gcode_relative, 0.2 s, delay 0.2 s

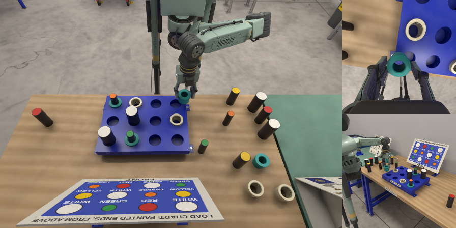R 564 6 140, 0 0 -100, 15 -99 0, 57. Base. Camera 1078 -81 770, -54 3 -84, 2 100 3

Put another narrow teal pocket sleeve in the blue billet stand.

G91 G1 X-0.5 Y-4.3 Z-4.4 A0.0 B0.0 C0.0 S48.4
